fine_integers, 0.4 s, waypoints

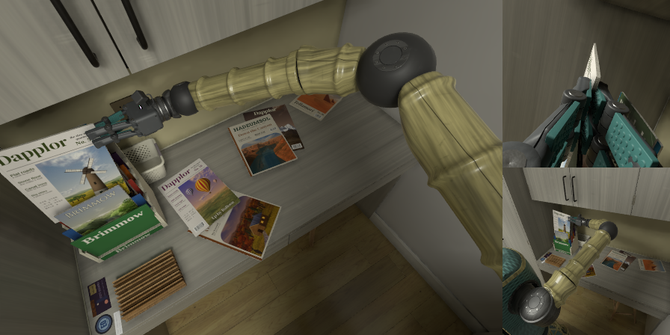R 894 229 449, -9 100 5, 100 9 -3, 3. Base. Camera 340 66 909, 52 -20 -83, -46 -89 -7
89386,22873,44927,-11290,-11922,-11427,321,0,0,0

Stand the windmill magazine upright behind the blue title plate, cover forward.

89983,22098,35644,-11301,-11805,-11512,0,-1,0,-1
